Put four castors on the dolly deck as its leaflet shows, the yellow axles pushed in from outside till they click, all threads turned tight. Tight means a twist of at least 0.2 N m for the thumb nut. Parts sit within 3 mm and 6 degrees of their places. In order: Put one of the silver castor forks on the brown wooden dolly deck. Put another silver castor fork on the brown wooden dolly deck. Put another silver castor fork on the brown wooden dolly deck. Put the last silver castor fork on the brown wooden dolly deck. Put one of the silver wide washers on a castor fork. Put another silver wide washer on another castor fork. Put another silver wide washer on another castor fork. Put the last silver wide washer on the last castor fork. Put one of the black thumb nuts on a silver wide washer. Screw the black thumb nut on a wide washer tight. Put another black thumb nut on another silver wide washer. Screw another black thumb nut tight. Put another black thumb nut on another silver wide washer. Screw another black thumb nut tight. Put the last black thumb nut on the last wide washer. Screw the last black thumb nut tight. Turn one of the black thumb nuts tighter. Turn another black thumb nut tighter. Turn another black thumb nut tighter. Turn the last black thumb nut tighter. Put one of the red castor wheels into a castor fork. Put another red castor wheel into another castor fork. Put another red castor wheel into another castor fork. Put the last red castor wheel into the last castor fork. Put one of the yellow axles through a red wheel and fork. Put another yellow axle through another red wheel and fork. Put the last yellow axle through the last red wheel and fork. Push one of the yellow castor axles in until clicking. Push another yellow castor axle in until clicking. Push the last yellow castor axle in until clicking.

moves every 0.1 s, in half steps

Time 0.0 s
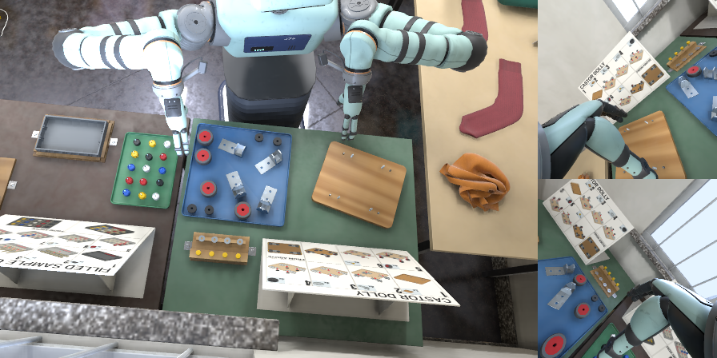C571 R460705348500600500510500400080t513490603i518589604m503590605e394691397 L559709363500600500490500599081t513510603i518411604m503410605e630680397

R501496503 L501498503
R500490504e501492503 L500490504e500490504
R500476506498500499500e499468514 L500476506498500499500e501462520
R499460508e498448521 L500460506e499440530
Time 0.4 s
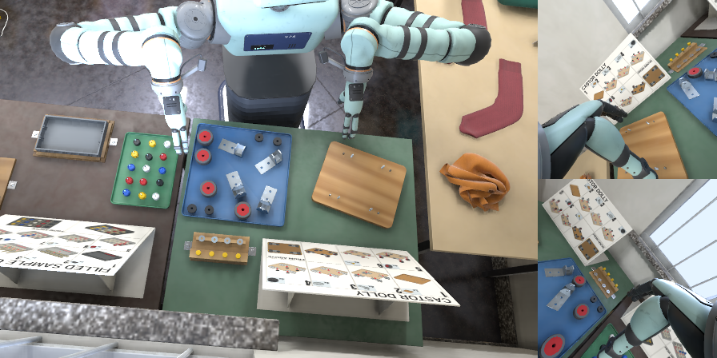C571 R460701349500600500510500400080t513490603i518589604m503590605e394688399 L559706363500600499490501599081t513510603i518411604m503410605e630676399

R501448509e502438518 L501448509e498432533
R502442507e505444509 L500442506e497436529
R502450501e504454506 L499450502499500502500e496446522
R501462498e502460505 L501464498e498458516
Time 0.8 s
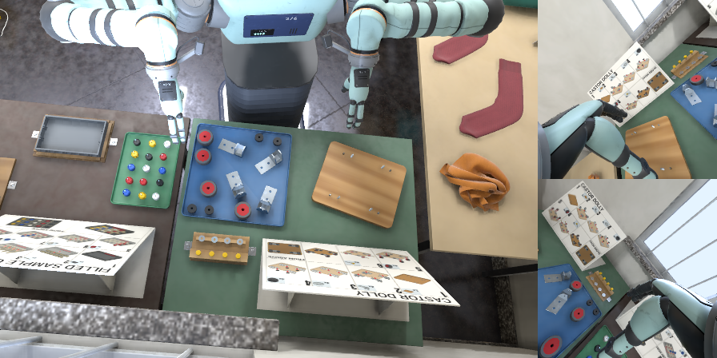C571 R460690350500600500510500400080t513490603i518589604m503590605e395674403 L559695364500600499490501599081t513510603i518411604m503410605e629660406

R501462498e502460505 L502464501e497458514
R502458501497500501500e503454508 L501456503e496452516
R500460504e503454508 L501460503e495452513
R501458503500500500500e504456506 L501460503e495454513
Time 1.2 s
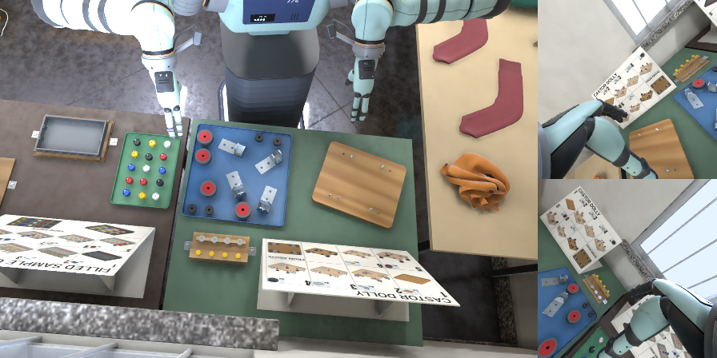C571 R460682349500600499510499400080t513490603i518589604m503590605e395664405 L559686364500600499490501599081t513510603i518411604m503410605e629650410

R501462498e504456506 L500462500500500500500e496454511
R501470498e502458505 L501468498e494458509
R501478498500500500500e502464505 L501478496e497464507
R501490498e502480501 L503492499500500500500e497484503
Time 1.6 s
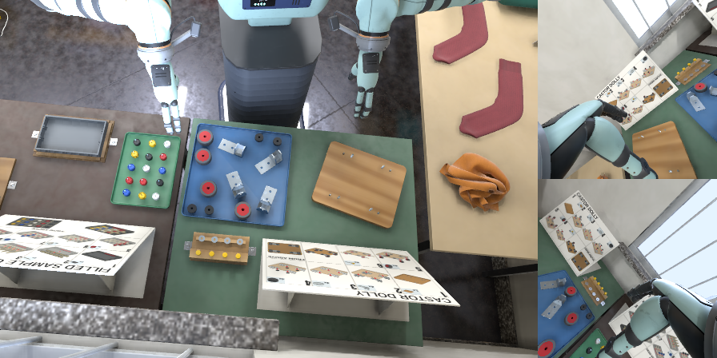C571 R460676349500600500510500401080t513490603i518589604m503590605e395655407 L559680363500600499490501599081t513510603i518411604m503410605e628640413

R502498501500500500500 L502500501e498498499
hold
R500494500500500500500
L500494504500500500500
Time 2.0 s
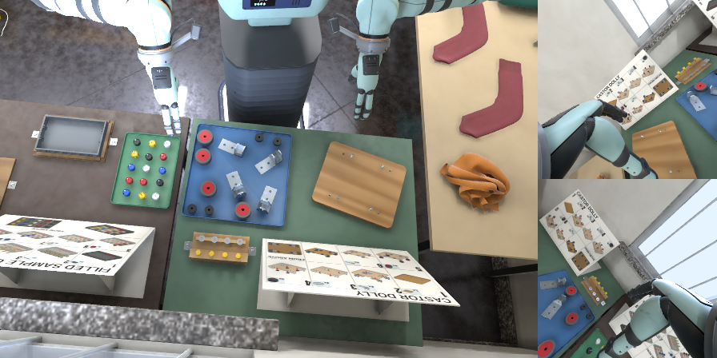C571 R460677348500600500510500401080t513490603i518589604m503590605e396654407 L559681362500600500490500599081t513510603i518411604m503410605e628640413

hold
B501500494
B503501483
B505502471
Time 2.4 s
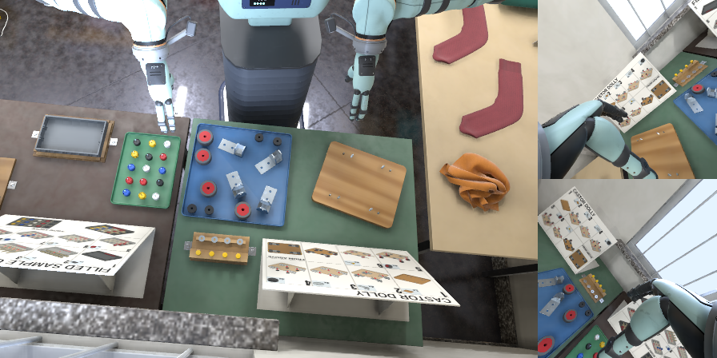C571 R456676350500600500506500400080t513490603i518589604m503590605e394654409 L556681361500600500493500600081t513510603i518411604m503410605e626639409

B507502459
B508502449
B510503440
B511503433
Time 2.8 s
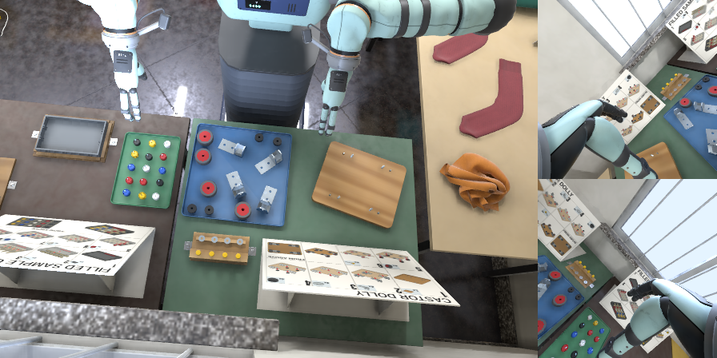C571 R438676357500600500490500401080t513490603i518589604m503590605e388654425 L538681351500600500510500599081t513510603i518411604m503410605e617639389

B512503429
B512503426
B512503426
B512503428
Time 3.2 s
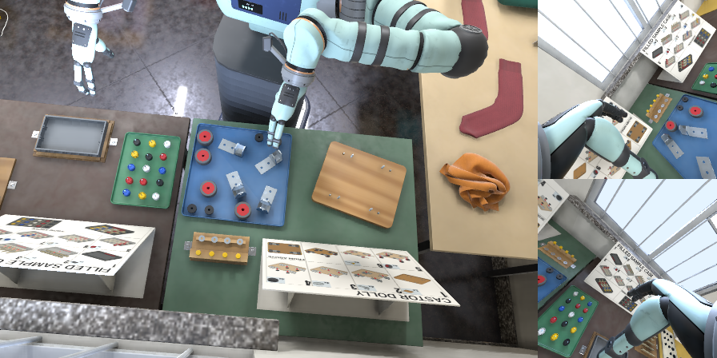C571 R416676372500600500468500405080t513490603i518589604m503590605e382654449 L512681343500600500532500595081t513510603i518411604m503410605e598639363

B512503433
L501496503 B510503440
B508503448
B507502458
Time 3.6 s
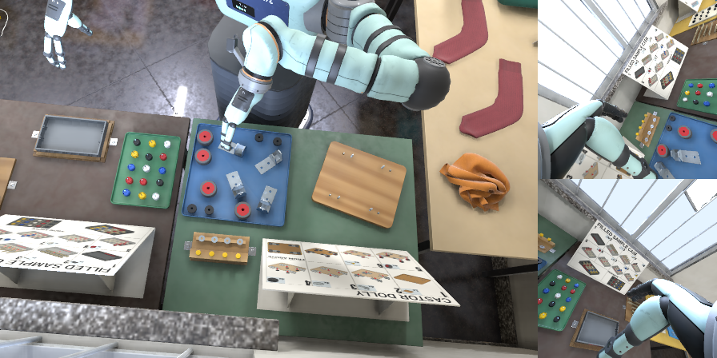C571 R402676387500600500451500413080t513490603i518589604m503590605e382654470 L491681342500600500549500587081t513510603i518411604m503410605e578639345

B505501469
B503501482
hold
hold
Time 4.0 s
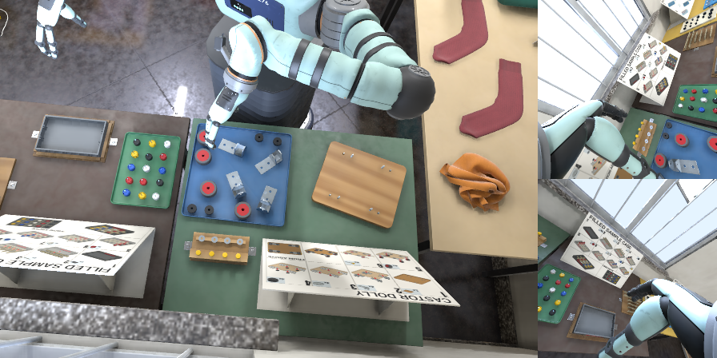C571 R398676391500600500447500415080t513490603i518589604m503590605e383654477 L486681342500600500553500585081t513510603i518411604m503410605e570639340

hold
hold
hold
R497518503497490501500t500501500i500499500m500499500
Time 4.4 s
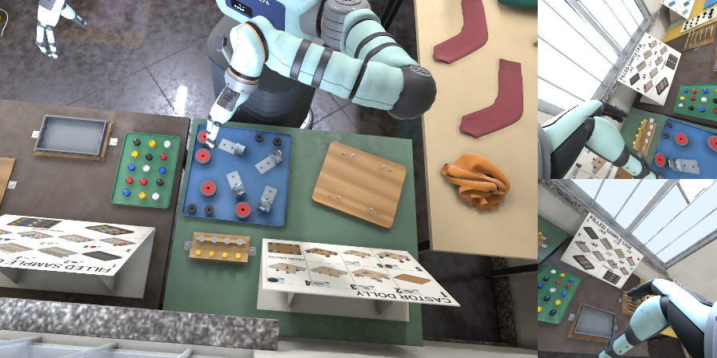C571 R399677391500600500448500414080t513490603i518589604m503590605e383654477 L486681342500600500552500585081t513510603i518411604m503410605e570639340

R493542508494478504500t500505501i500495501m500495500
R487558510491470505500t500504501i500494501
R485568511490464503500t500508501i500493501m500495500
R484578513488460502500i500495500m500495500
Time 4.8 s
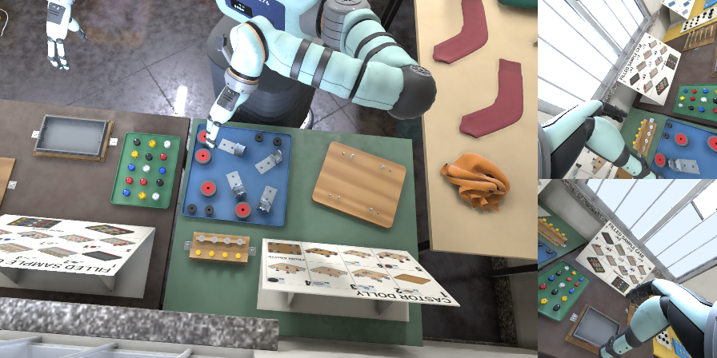C571 R395692392498600493471493405073t513496605i518581606m503584605e384657488 L486681342500600500552500585081t513510603i518411604m503410605e570639340

R482582512488460504500t500505500i500495500m500495500
R483576511488462502500t500504500i500496500m500495500
R486566509489466500500t500504500i500495500m500495500
R488554508491472501500t500505500i500496500m500495500
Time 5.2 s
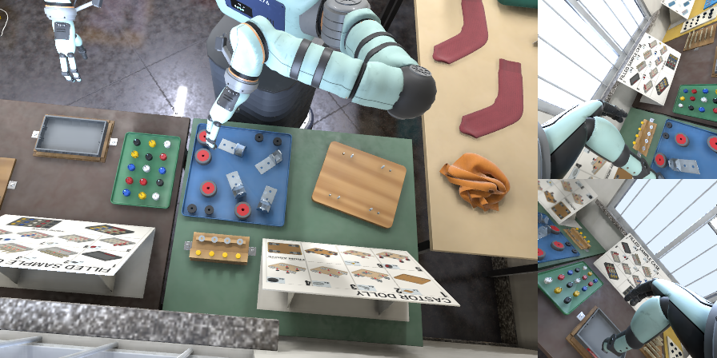C571 R392708394500599485498485401062t513502605i518575605m503578605e387657496 L486681342500600500552500585081t513510603i518411604m503410605e570639340

R491540507494480500500t500504500i500496500m500495500
R497520503496490499500t500504500i500496500m500495500
R501504503499496502500t500504500i500496500m500495500
Rt500504500i500495500m500495500
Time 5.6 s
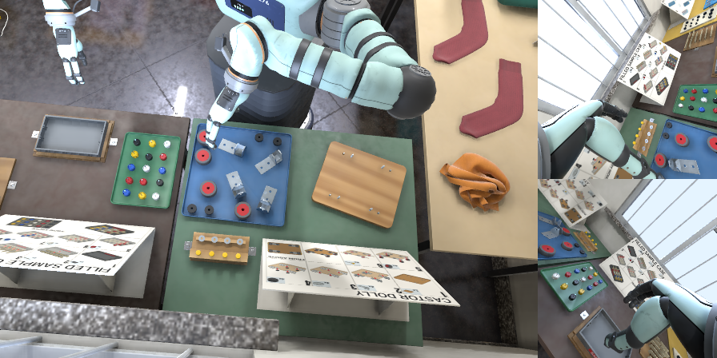C571 R391713395501598483506483402052t513507605i518571605m503572605e387659497 L486681342500600500552500585081t513510603i518411604m503410605e570639340

R504496501500500500500t500504500i500495500m500495500
Rt500504500i500495500m500495500
Rt500504500i500495500m500495500
Rt500504500i500495500m500495500
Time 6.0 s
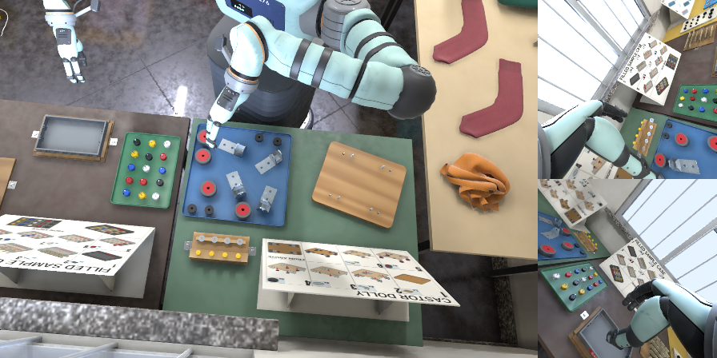C571 R391713395501598483506483402041t513511605i518565605m504566605e387659497 L486681342500600500552500585081t513510603i518411604m503410605e570639340

Rt500504500i500495500m500495500
Rt500504500i500494500m500495500
Rt500504500i500494500m500495500
Rt500505500i500494500m500495500
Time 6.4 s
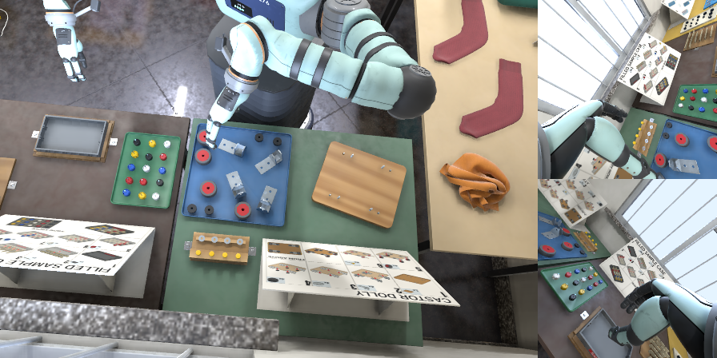C571 R391713395501598483506483402030t513516605i518558606m504559605e387659497 L486681342500600500552500585081t513510603i518411604m503410605e570639340

Rt500505500i500494500m500495500
Rt500505500i500494500m500495500
Rt500505500i500494500m500495500
Rt500505500i500494500m500495500
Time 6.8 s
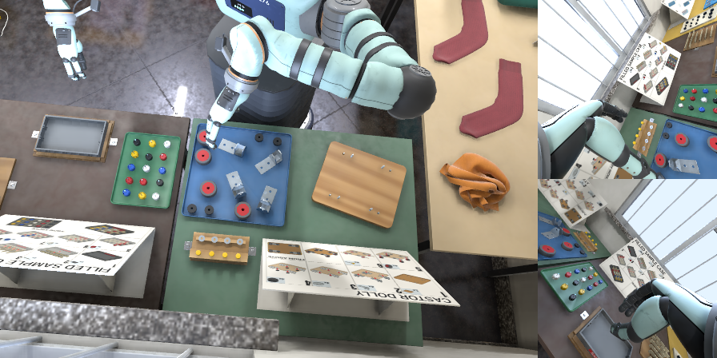C571 R391713395501598483506483402018t513521605i518550606m504553605e387659497 L486681342500600500552500585081t513510603i518411604m503410605e570639340

Rt500505500i500494500m500495500
Rt500505500i500494500m500495500
Rt500506500i500494500m500495500
Rt500506500m500495500
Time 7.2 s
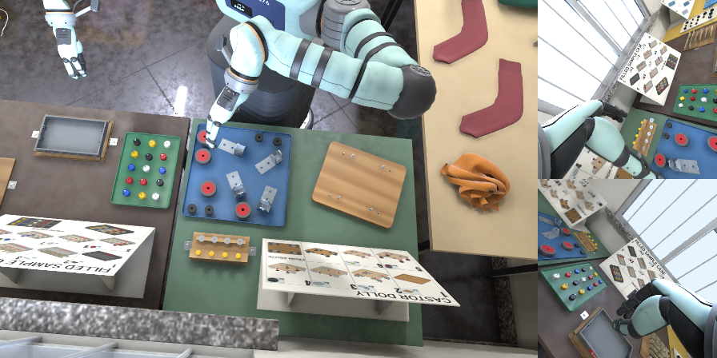C571 R391713395501598483506483402005t513527605i518544606m504547606e387659497 L486681342500600500552500585081t513510603i518411604m503410605e570639340

Rt500506500i500497499m500495500
Rt500506500m500495500
Rt500506499 Le495528485
Ri500499500m500498499 Le484554474
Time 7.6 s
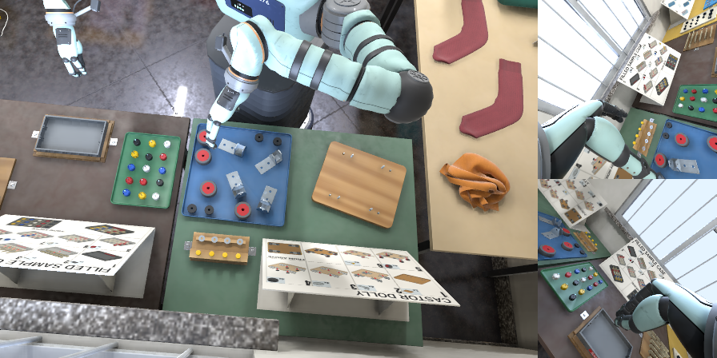C571 R391713395501598483506483402000t513532605i518540605m504542606e387659497 L486681342500600500552500585081t513510603i518411604m503410605e570642339

Rt500506498m500498499 Le479564472
Le476564473
Le476564478
Le469566481
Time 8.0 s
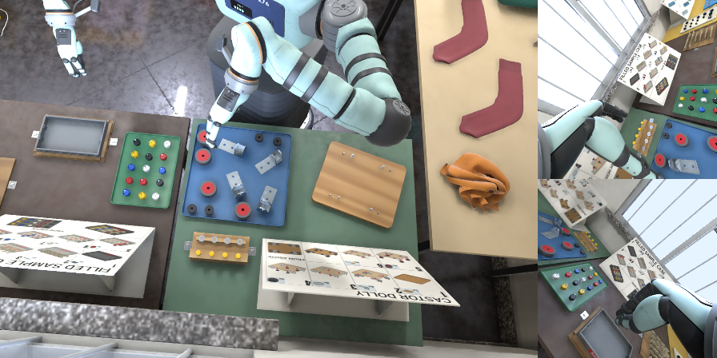C571 R391712394501598483506483402000t512534604i518542605m504541605e387659497 L486681342500600500552500585081t513510603i518411604m503410605e565655333

Le471556486
hold
hold
hold
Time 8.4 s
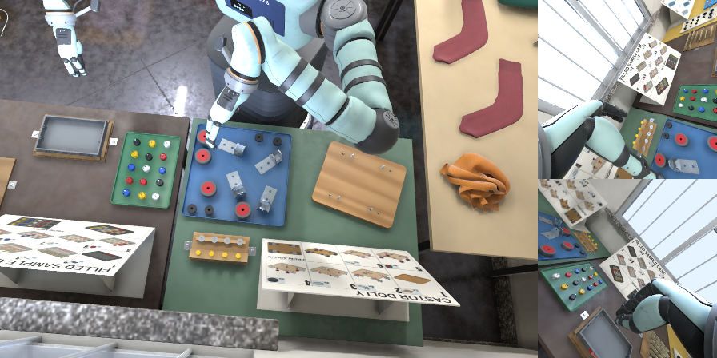C571 R391713395501598483506483402000t512534604i518542605m504541605e387659497 L486681342500600500552500585081t513510603i518411604m503410605e562662332

L504512500500516500500t500497501i500503501m500504500
L506530496500532500500t500491501i500509501m500510500e509578495
L507542492500542500500t500488501i500511501m500512500e512606498
L510548491500548500500t500488500i500512500m500512500e512618507
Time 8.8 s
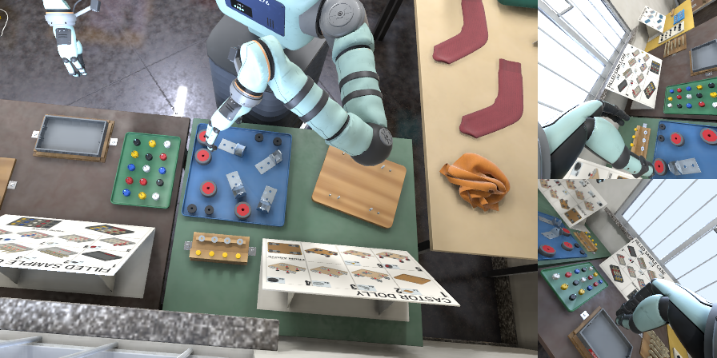C571 R391713394501598483506483402000t512534604i518542605m504541605e387659497 L487688341500600500573500569067t513500605i518421606m503421605e564676331

R502496501 L510552491500552500500t500489500i500511500m500512500e511624517
L510554491500554500500t500496500i500501500m500503500e507620526
L510554491498556499500t500488500i500507500m500505500e502610533
L507554492498556499500t500498500i500501500m500502500e497596535
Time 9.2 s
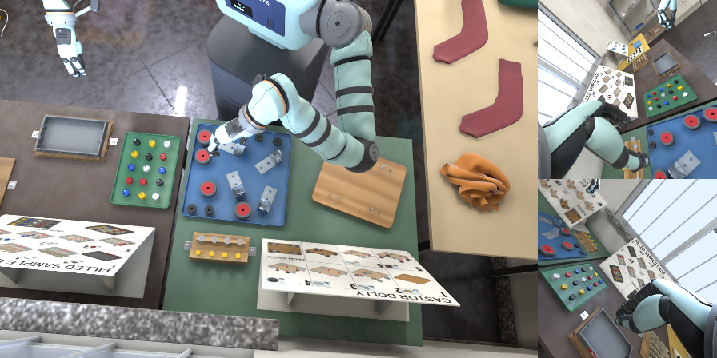C571 R391713394501598483506483402000t512534604i518542605m504541605e387659497 L488701338500600500594500533048t513490605i518429606m504429605e566702337

L507554492500554500500t500497500i500503500m500504500e492582536
L508554490500556500500t500493499i500504499m500503499e491570535
L508554490498556499500t501478496i500514498m500507499e489556532
L510554491498556499500t500498500i500501500m500501500e487542527
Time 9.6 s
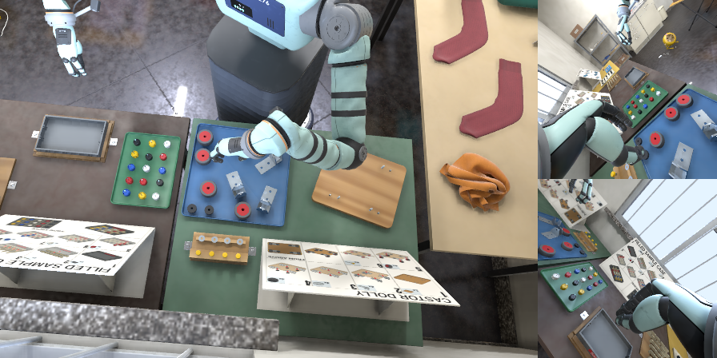C571 R391712394501598483506483402000t512534604i518542605m504541605e387659497 L490714336500600500600500490029t513477603i518438605m504434605e564718344

L509554493498556499500t500507501e487532523
L507554492498554499500e487524516
L508552490500554500500i500498500e485516511
L508552490500556500500e484510507
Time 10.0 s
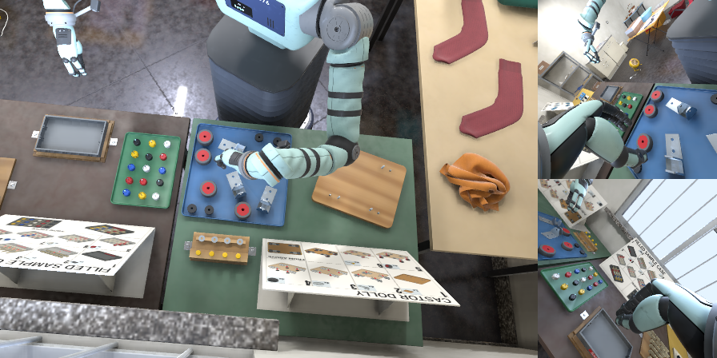C571 R391713394501598483506483402000t512534604i518542605m504541605e387659497 L491726334500600501586501450043t513488605i518432605m504433605e562724349

L507552492498556499500e484504502
L509552493498554499500
L510552491498554499500e491490490
L508550490500552500500e494480483
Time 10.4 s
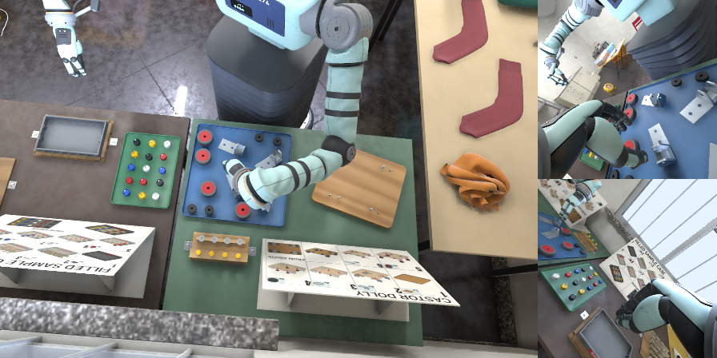C571 R391713395501598483506483402000t512534604i518542605m504541605e387659497 L493739332500600500558500418043t513488605i518433605m504433605e559723348

L507542492500544500500e494478483
L507534494498536499500e492482486
L506530496498522499500e496490494
L506528496e497502503
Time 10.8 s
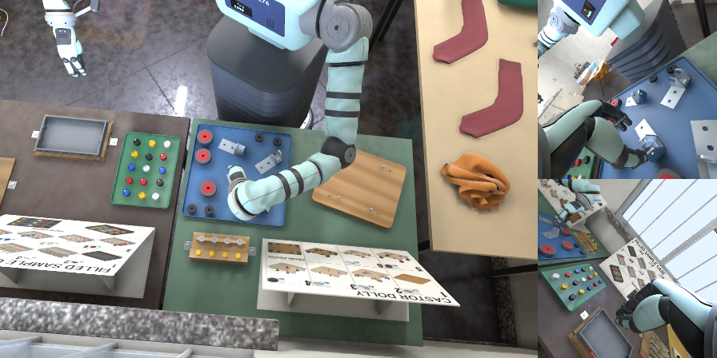C571 R391713394501598483506483402000t512534604i518542605m504541605e387659497 L494748330501600500538500407043t513488605i518433605m504433605e558720345

L505516498499502502500
hold
hold
hold
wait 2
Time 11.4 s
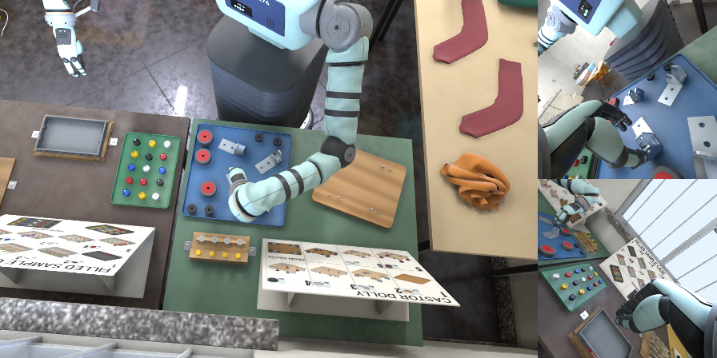C571 R391713394501598483506483402000t512534604i518542605m504541605e387659497 L494749330500600500537500407043t513488605i518433605m504433605e558721346

L502494501
hold
hold
hold
L501512503
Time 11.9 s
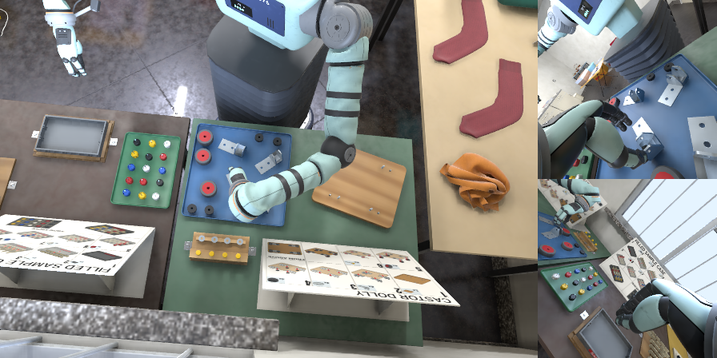C571 R391713394501598483506483402000t512534604i518542605m504541605e387659497 L494749330500600500537500407043t513488605i518433605m504433605e558720346

L499528504
L499534502
L502532501
L502524501
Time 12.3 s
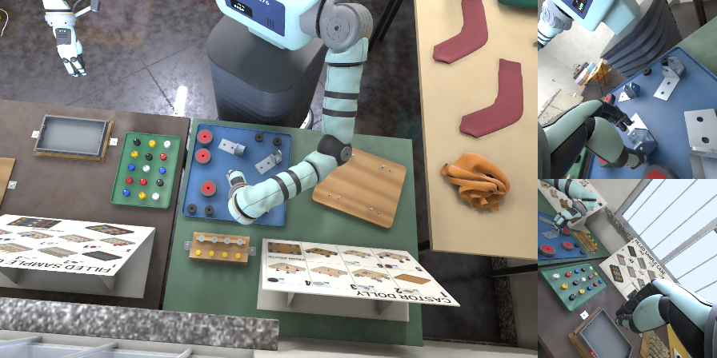C571 R391713394501598483506483402000t512534604i518542605m504541605e387659497 L494756330500600500537500407043t513488605i518433605m504433605e557724349

L501516503
L501508503
hold
hold
Lt500496500i500503500m500503500
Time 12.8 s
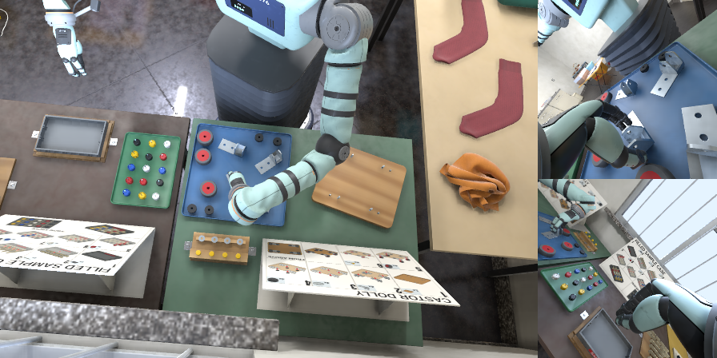C571 R391713394501598483506483402000t512534604i518542605m504541605e387659497 L493759330500600500537500407043t513488605i518433605m504433605e556726350

Lt500491500i500508500m500508500
Lt500489500i500512500m500512500
Lt500495499i500503500m500501500
Li500501500m500501500
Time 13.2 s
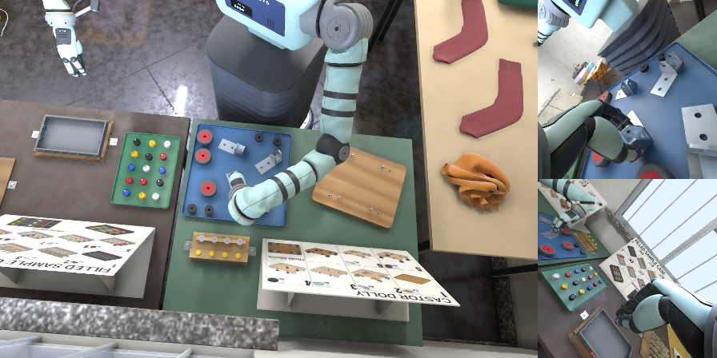C571 R391713394501598483506483402000t512534604i518542605m504541605e387659497 L493759330500600500537500407027t513480605i518441605m504440605e556726350

Lt500497499i500503499m500501499
Lt500490498i500508498m500505499
Lt501485496i500511497m500506498
Lt501484496i499511498m500506499
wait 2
